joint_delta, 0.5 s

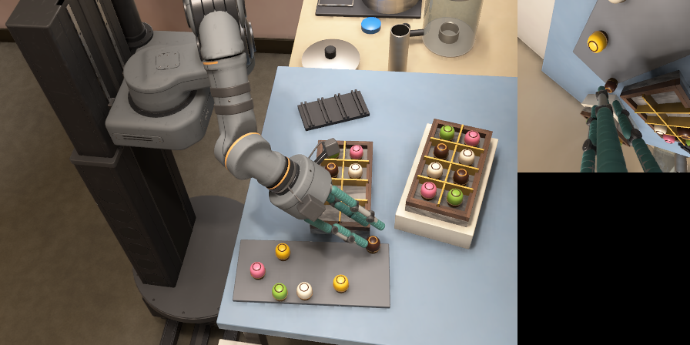R joints -19 89 31 113 54 53 -51, 527 -265 928, 69 3 -73, -73 -3 -69, 37. Torso joints 703. Base. Camera 571 -888 1947, -21 57 -80, 97 19 -12

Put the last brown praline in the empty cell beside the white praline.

R495499510497516490497500 B500500500
